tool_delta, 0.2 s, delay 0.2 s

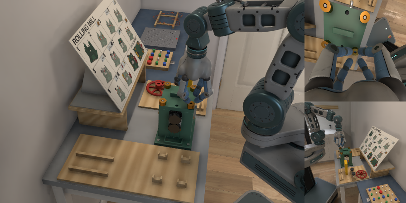R 133 645 814, 0 100 0, 74 0 -68, 26, tips 0 -23 156, 23 0 155, 0 22 155, -22 0 155. Base. Camera 849, 0 63 77, 100 0 0

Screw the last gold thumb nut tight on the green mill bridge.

R500500518500500500507t500497501i504500501m500504501r496500502
